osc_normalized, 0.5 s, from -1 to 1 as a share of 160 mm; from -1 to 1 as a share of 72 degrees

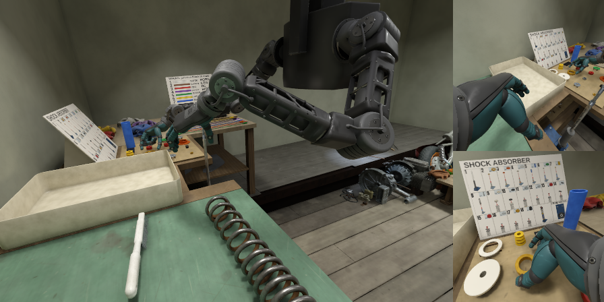R 693 -321 866, 31 53 -79, 86 -51 0, 48, tips 15 4 125, 15 90 125, 6 44 75, -10 40 66. L 579 145 1002, -16 -47 -87, -94 34 0, 84, tips 15 3 124, 21 -96 126, 4 -96 126, -12 -97 122. Base. Camera 703 733 1182, -33 -88 -35, -92 38 -7

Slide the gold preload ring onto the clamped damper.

[0.007, 0.023, -0.161, 0.000, 0.000, 0.000, -0.01, 0.000, 0.000, 0.000, 0.000, 0.000, 0.000, 0.000, 0.000, 0.000, 0.000, 0.000, 0.000, 0.000, 0.000, 0.000, 0.000, 0.000, 0.000, -0.75, 0.000, 0.000, 0.000, 0.000, 0.000, 0.000, 0.000, 0.000, 0.000, 0.000, 0.000, 0.000, 0.000, 0.000, 0.000]
